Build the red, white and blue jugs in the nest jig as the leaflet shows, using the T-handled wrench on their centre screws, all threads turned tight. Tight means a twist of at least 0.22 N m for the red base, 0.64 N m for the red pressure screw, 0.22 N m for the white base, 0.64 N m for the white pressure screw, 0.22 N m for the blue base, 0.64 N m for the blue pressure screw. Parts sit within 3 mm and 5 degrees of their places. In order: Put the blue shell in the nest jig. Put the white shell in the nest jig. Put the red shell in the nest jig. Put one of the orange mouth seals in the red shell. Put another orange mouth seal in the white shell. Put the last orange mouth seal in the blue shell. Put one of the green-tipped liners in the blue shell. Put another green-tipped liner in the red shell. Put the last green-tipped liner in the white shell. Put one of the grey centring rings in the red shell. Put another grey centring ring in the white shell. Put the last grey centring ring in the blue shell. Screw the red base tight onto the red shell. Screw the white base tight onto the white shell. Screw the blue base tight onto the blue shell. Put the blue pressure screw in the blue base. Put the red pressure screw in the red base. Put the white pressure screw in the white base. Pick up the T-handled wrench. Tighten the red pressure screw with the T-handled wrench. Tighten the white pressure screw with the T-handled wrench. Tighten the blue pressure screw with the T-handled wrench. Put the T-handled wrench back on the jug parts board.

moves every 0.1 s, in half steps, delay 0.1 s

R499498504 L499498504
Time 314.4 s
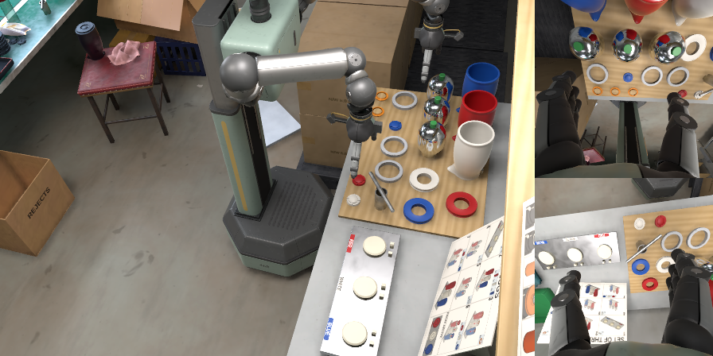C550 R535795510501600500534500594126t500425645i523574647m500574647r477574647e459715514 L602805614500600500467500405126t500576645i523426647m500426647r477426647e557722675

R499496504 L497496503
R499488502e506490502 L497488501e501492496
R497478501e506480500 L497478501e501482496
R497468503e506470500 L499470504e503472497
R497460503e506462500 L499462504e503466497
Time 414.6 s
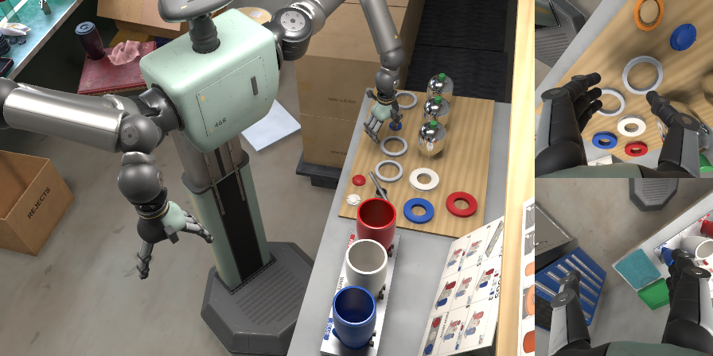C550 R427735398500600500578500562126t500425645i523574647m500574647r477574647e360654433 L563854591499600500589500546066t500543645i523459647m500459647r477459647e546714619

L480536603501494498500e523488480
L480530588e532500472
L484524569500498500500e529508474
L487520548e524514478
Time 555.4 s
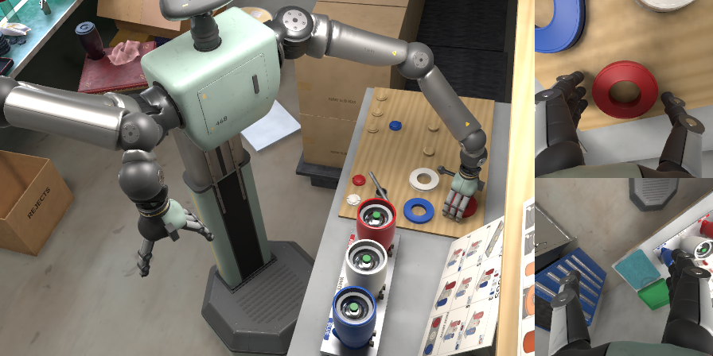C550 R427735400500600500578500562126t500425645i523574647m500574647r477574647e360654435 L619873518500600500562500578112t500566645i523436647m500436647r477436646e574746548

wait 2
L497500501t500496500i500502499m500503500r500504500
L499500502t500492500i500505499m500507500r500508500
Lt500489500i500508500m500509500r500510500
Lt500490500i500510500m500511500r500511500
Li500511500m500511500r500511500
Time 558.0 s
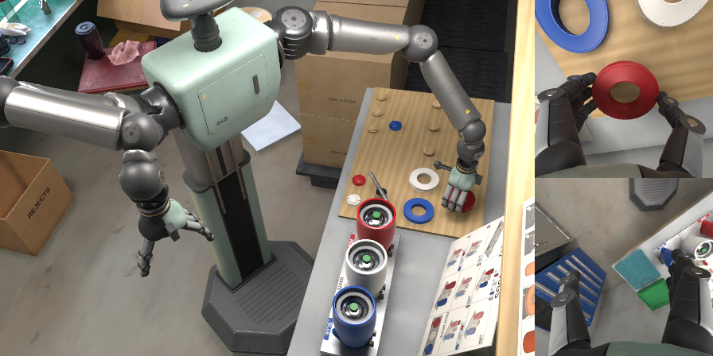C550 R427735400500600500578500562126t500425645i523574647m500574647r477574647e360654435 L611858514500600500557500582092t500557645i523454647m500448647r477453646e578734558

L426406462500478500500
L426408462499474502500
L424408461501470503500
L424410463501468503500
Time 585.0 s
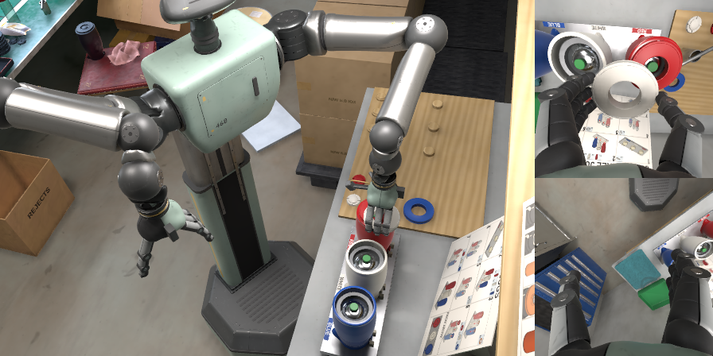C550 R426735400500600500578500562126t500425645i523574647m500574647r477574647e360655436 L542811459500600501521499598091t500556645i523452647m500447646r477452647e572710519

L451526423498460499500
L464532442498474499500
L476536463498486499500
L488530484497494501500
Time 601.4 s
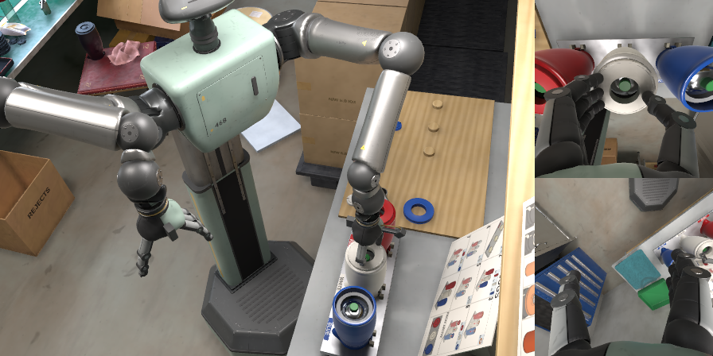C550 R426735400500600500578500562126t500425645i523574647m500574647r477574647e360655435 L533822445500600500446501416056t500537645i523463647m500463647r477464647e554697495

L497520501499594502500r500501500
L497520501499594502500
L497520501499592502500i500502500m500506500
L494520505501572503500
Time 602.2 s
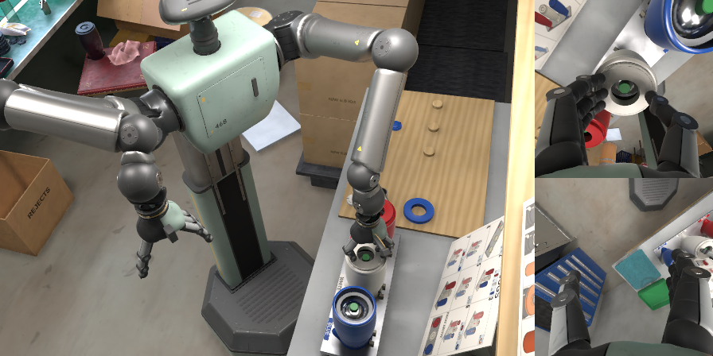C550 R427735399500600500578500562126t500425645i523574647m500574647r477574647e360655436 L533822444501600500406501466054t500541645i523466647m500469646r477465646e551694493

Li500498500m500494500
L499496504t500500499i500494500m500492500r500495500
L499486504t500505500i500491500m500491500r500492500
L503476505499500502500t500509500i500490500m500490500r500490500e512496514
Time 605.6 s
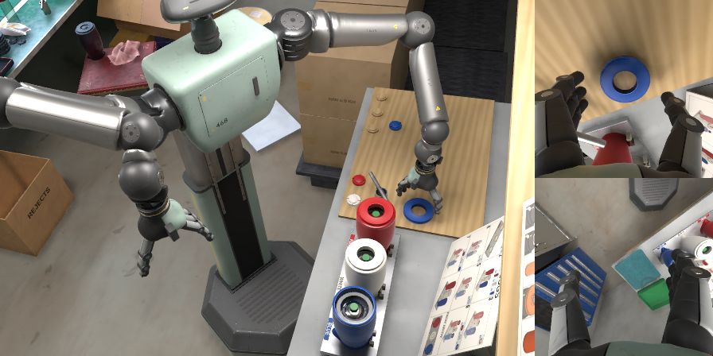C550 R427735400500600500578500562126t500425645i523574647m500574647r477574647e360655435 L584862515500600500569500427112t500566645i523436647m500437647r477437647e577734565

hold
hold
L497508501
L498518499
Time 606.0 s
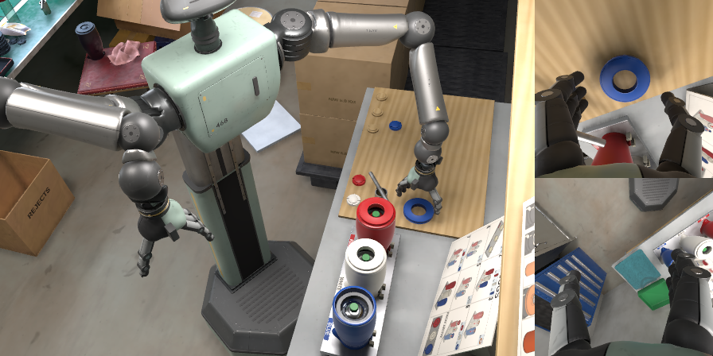C550 R427735400500600500578500562126t500425645i523574647m500574647r477574647e360655435 L584862515500600500569500427112t500566645i523436647m500437647r477437647e577735565

L498532499
L498540499
L498536499
L497528501
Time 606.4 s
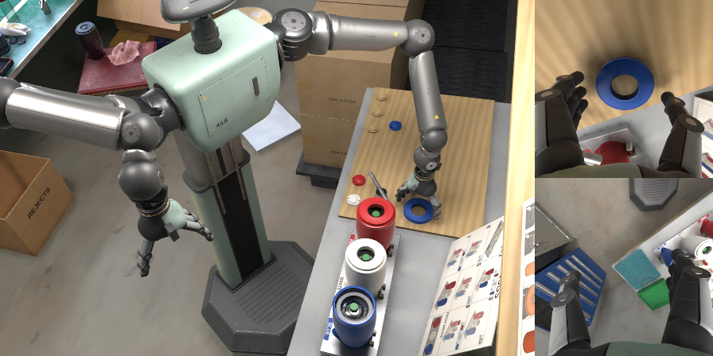C550 R427735400500600500578500562126t500425645i523574647m500574647r477574647e360655435 L584870515500600501569501427112t500566645i523436647m500437647r477437647e577739561

L497520501
L499510502
L499502502
L497500501
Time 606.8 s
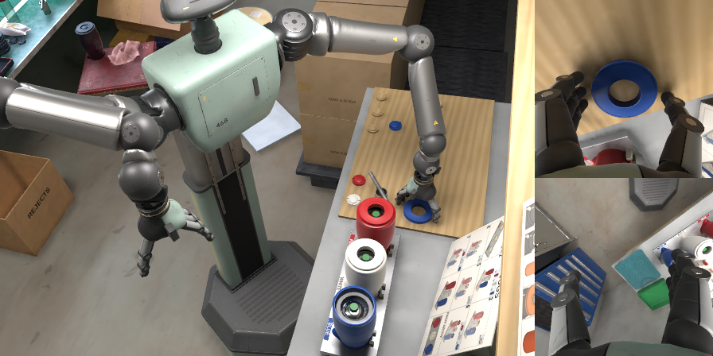C550 R427735400500600500578500562126t500425645i523574647m500574647r477574647e360655435 L584873515500600500569500427112t500566645i523436647m500437647r477437647e576741560

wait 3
L499500502t500496500i500503500m500503500r500503500
L499502502t500492500i500506500m500506500r500507500
Lt500489500i500509500m500509500r500510500
Lt500490500i500511500m500511500r500511500
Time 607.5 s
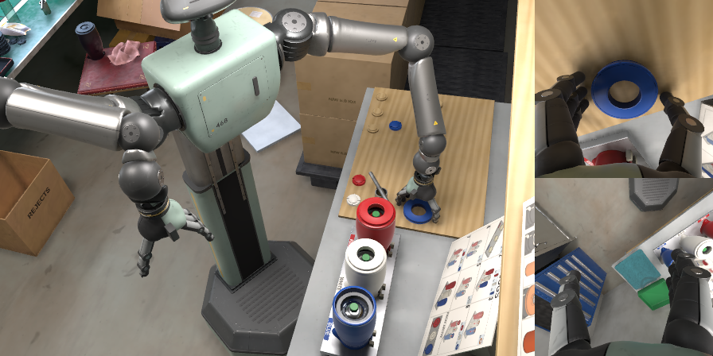C550 R427735400500600500578500562126t500425645i523574647m500574647r477574647e360655435 L584874515500600500569500427103t500561645i523440647m500441647r477441647e576742559

L497498501t500493500i500511500m500512500r500511500
Lt500502500i500511500m500499500r500510500
Lt500496501i500501500m500504500r500501500
Lt500484502i500502501m500508501r500503501
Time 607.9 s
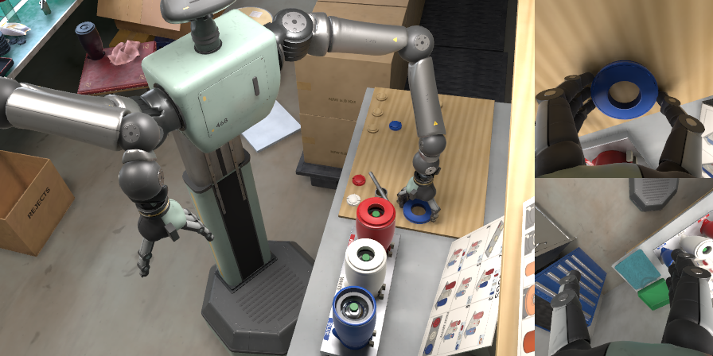C550 R427735400500600500578500562126t500425645i523574647m500574647r477574647e360655435 L584874515500600500569500427095t500559645i523452647m500446647r477452647e576742559

Lt500474501i500505501m500513501r500506501
Lt500477500i500508500r500508500
L497498501t500474498i500514499m500519500r500515499
L497484501m500520499
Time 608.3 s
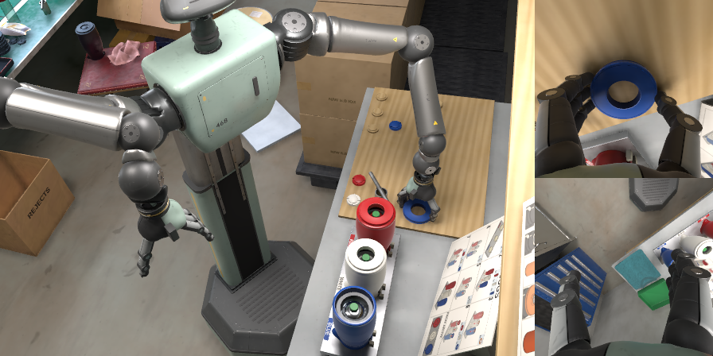C550 R427735400500600500578500562126t500425645i523574647m500574647r477574647e360655435 L584874515500600500569500427091t500555646i523450647m500446647r477450647e576741559

L497466501500498500500
L499434497500494500500
L498406493500492500500
L495386484500488500500e505446531
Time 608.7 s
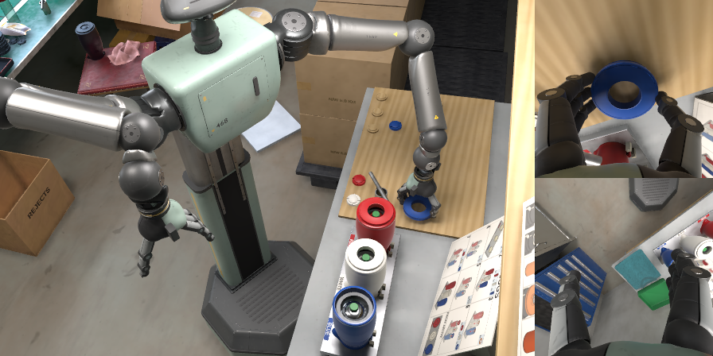C550 R427735400500600500578500562126t500425645i523574647m500574647r477574647e360655435 L584864514500600500571500429091t500556645i523452647m500447646r477452647e577735566

L491380476500484500500e503448522
L488380465500480500500e503456509
L485384455502476501500e504464493
L478390443502470501500e507464477
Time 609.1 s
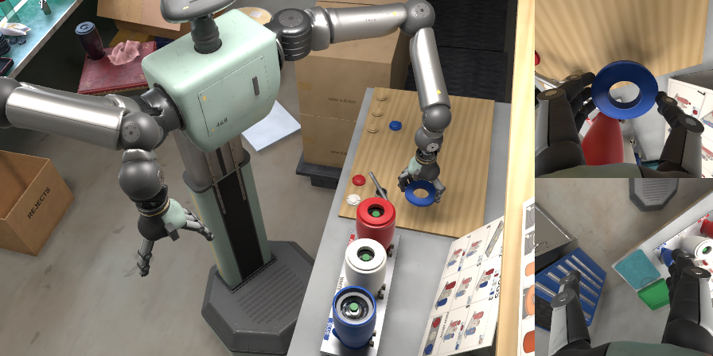C550 R427735400500600500578500562126t500425645i523574647m500574647r477574647e360655435 L582838508500600499579499439091t500556645i523452647m500447646r477452647e578725570

L471396432500464500500
L463408425502456501500
L456416413501446503500e507464418
L448432406501436503500e504452401
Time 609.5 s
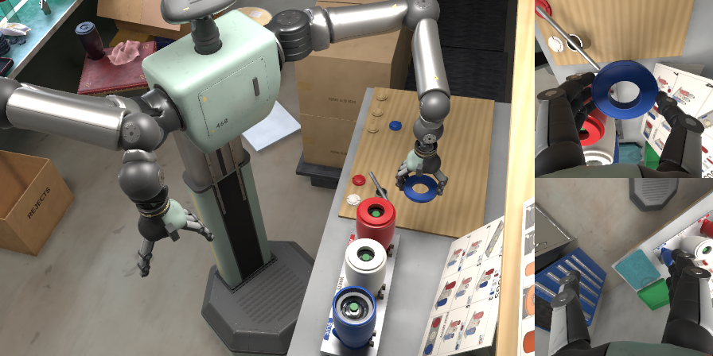C550 R427735400500600500578500562126t500425645i523574647m500574647r477574647e360655436 L575817493500600500594500465091t500556645i523452647m500447646r477452647e579717558

L443448402500428500500e495440385
L438462398500422500500e487450383
L432474397500418500500e481476383
L429488400500416500500e471482381
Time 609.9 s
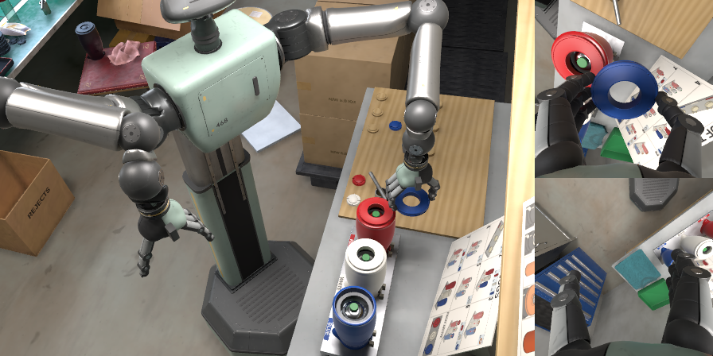C550 R427735400500600500578500562126t500425645i523574647m500574647r477574647e360655435 L563807471500600500598500519091t500556645i523452647m500447646r477452647e577708534

L429496400500416500500e464492383
L427502399500416500500e457504385
L427508401499418502500e447504389
L429512400498422499500e440514393
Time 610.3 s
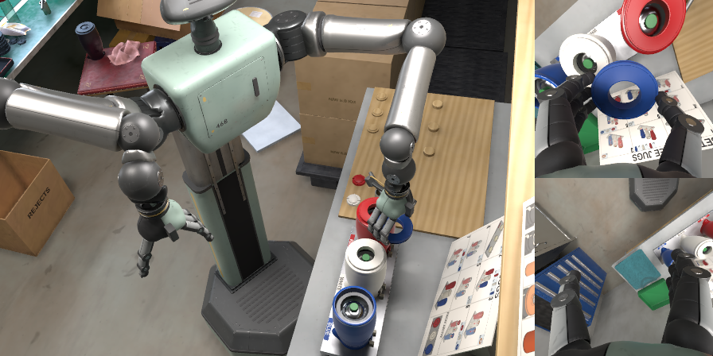C550 R427735400500600500578500562126t500425645i523574647m500574647r477574647e360655436 L547807449500600501568499573091t500556645i523452647m500447646r477452647e567707509

L429514400498426499500e434516399
L431516400498432499500e424516402
L435516402498442499500e418524409
L440520412498454499500e420534422
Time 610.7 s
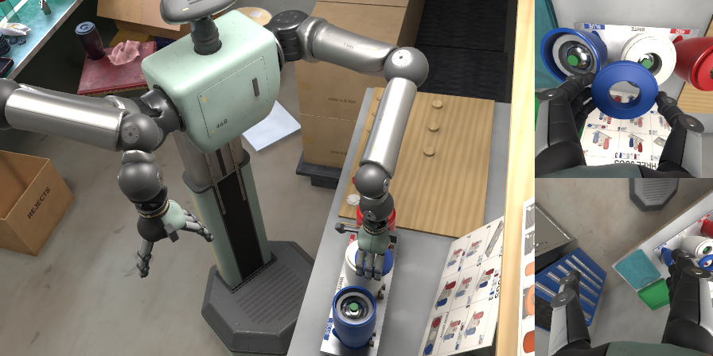C550 R426735399500600500578500562126t500425645i523574647m500574647r477574647e360655436 L532810426500600501522499598091t500556645i523452647m500447646r477452647e551711488

L450526425498464499500e424538434
L465530445498476499500
L476534463498486499500
L488530484498494499500
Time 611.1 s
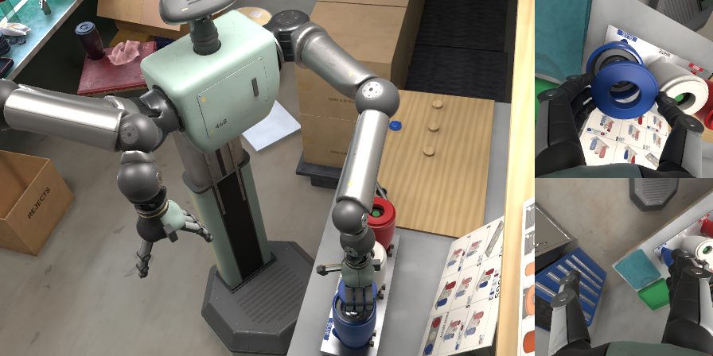C550 R426735399500600500578500562126t500425645i523574647m500574647r477574647e360655435 L522817411500600501498499600091t500556645i523452647m500447646r477452647e536719477

L497520497
L501510503
hold
hold
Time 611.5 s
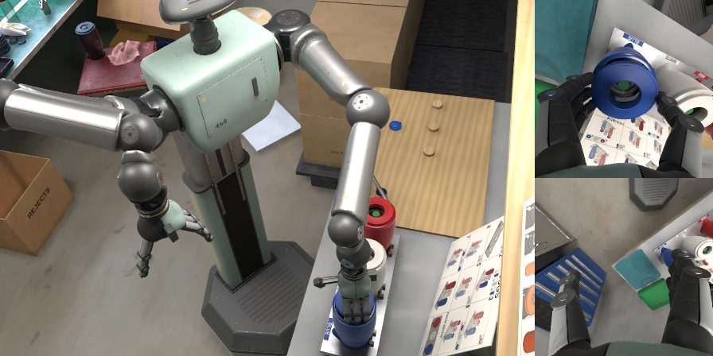C550 R427735400500600500578500562126t500425645i523574647m500574647r477574647e360655436 L521821409500600500496500600091t500556645i523452647m500447646r477452647e534721476

hold
hold
hold
L502496507
hold
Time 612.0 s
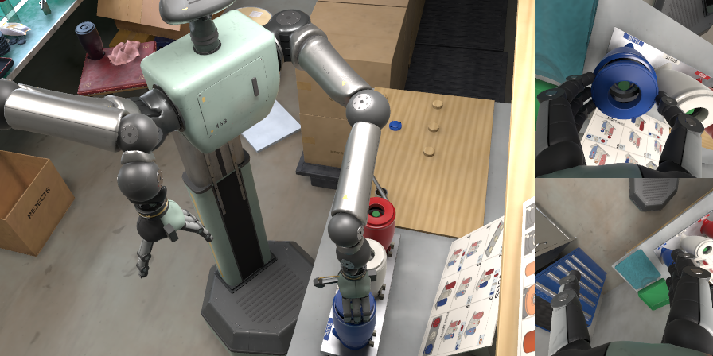C550 R426735399500600500578500562126t500425645i523574647m500574647r477574647e360655435 L521821409500600500496500600091t500556645i523452647m500447646r477452647e535721476

hold
hold
hold
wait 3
L499504502
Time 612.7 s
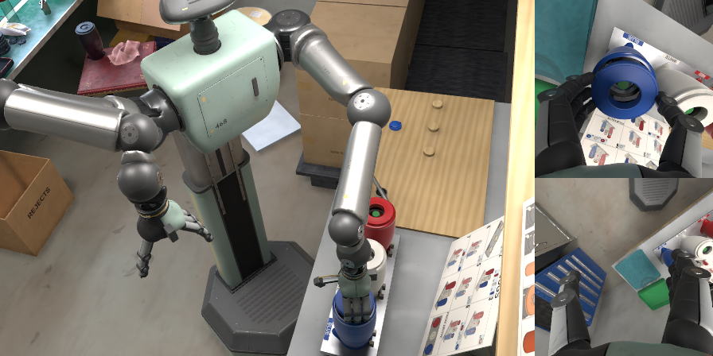C550 R426735400500600500578500562126t500425645i523574647m500574647r477574647e360655435 L521821409500600500496500600091t500556645i523452647m500447646r477452647e535721476

L498510499
L497510501
L497506503
L499502504
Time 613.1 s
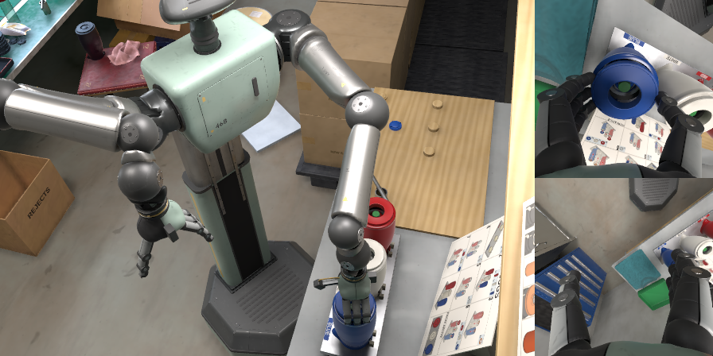C550 R426735399500600500578500562126t500425645i523574647m500574647r477574647e360655435 L520823409500600500496500600091t500556645i523452647m500447646r477452647e534722476

hold
hold
L501498504t500480500i500508500m500513501r500509500
L503498503t500493500i500503500m500504500r500503500
L501498503t500501500i500499500m500499500r500499500
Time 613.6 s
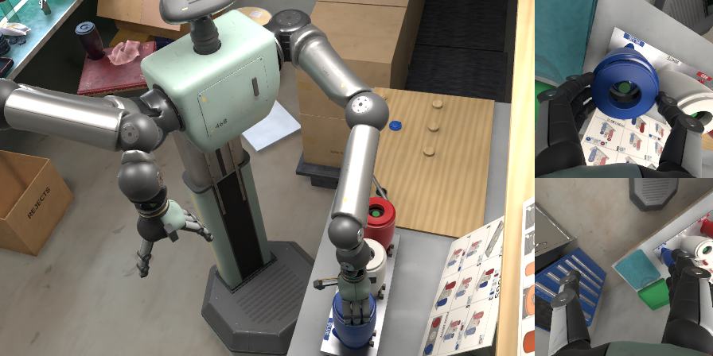C550 R426735400500600500578500562126t500425645i523574647m500574647r477574647e360655435 L521823409500600500496500600092t500557645i523452647m500447646r477451647e534722476

L499498504
Li500499500m500499500r500499500
Lt500500501i500499500m500499500r500499500
Lt500502500i500497500m500497500r500497500
Lt500505500i500491500m500494500r500491500
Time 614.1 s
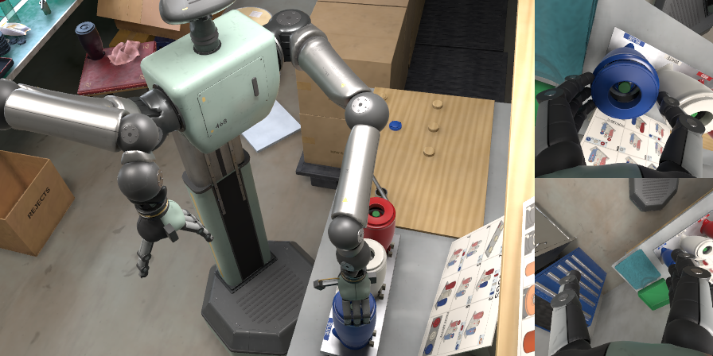C550 R426735400500600500578500562126t500425645i523574647m500574647r477574647e360655435 L520823409500600500496500600096t500559645i523450647m500445646r477450647e534722476

Lt500504499m500495500r500492500
Lt500501500m500498500
Lm500501500
Lt500499500
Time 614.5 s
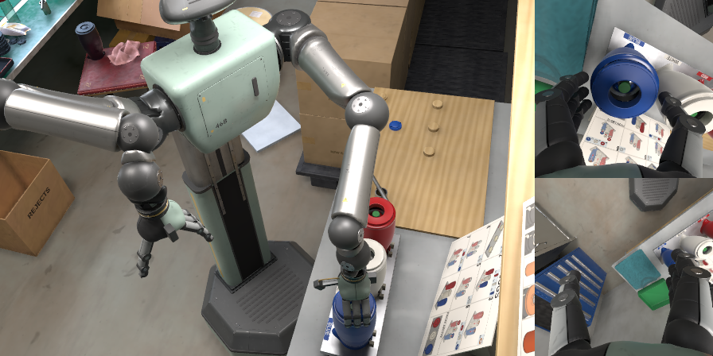C550 R426735400500600500578500562126t500425645i523574647m500574647r477574647e360655435 L520823409500600500496500600102t500561645i523442647m500441646r477442647e534722476

L499498504t500495500i500501500m500502500r500501500
L499500504t500492500i500505500m500505500r500505500
L498502506t500489500i500508500m500508500r500508500
Lt500501500i500510500m500511500r500511500
Li500503500m500501500r500503500
L501498503t500493501i500501500m500505501r500501500
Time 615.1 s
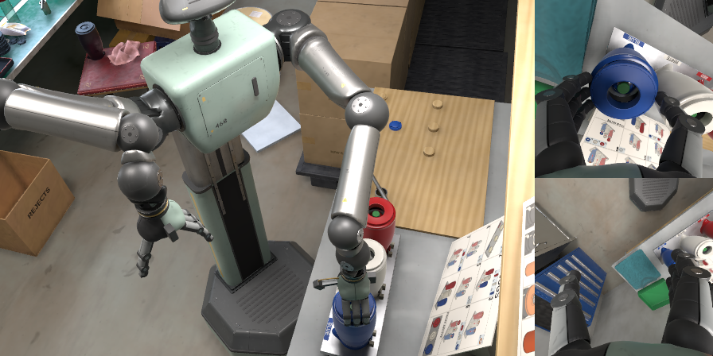C550 R426735400500600500578500562126t500425645i523574647m500574647r477574647e360655435 L520823409500600500496500600094t500558645i523450647m500446646r477450647e534723476

Lt500479501i500505501m500508501r500503501
Lt500473500i500510501m500514501r500510501
Li500510500m500516500r500511500
Lt500474498i500513499m500520500r500515499
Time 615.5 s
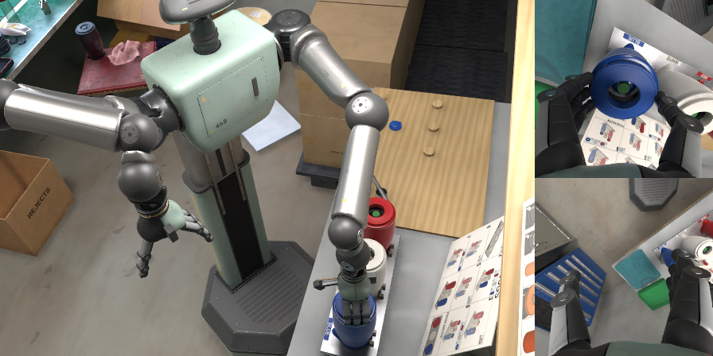C550 R426735400500600500578500562126t500425645i523574647m500574647r477574647e360655435 L520823409500600500496500600091t500554646i523451647m500445646r477450647e534723476

hold
L499498502500502500500
L499498504500516500500i500511500r500513500
L501498504499536502500
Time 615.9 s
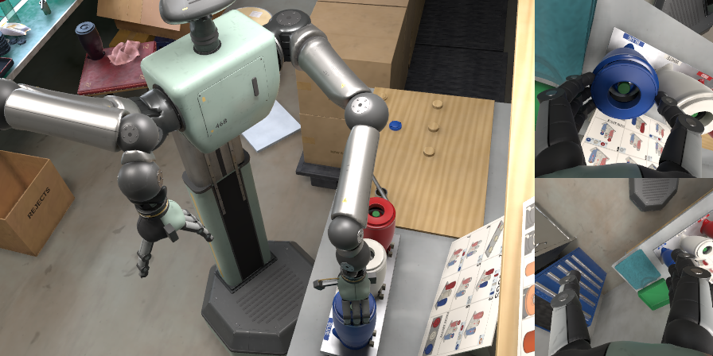C550 R426735399500600500578500562126t500425645i523574647m500574647r477574647e360655435 L520823409500600500501500600091t500555645i523452647m500447646r477451647e533722476

L501498504499564502500
L499500504500588500500e486476491
Re505500497 L496500505500600500500
L498498506500602500500
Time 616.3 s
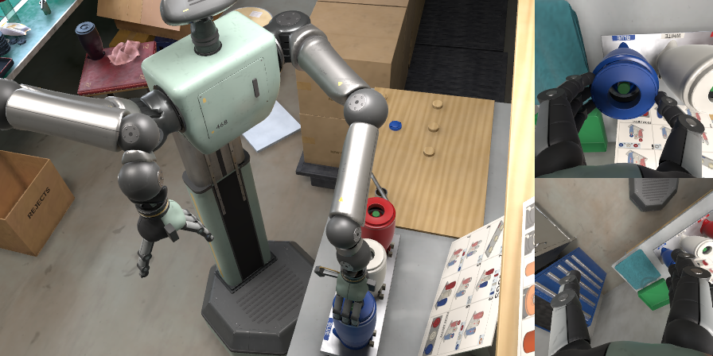C550 R426735400500600500578500562126t500425645i523574647m500574647r477574647e360656436 L520823409500600500557500582091t500555645i523452647m500447646r477451647e532717475

L499500504500602500500e494492494
L499500504499602502500e498506499
L501500504499602502500e503504499
L499500504499602502500e499504497
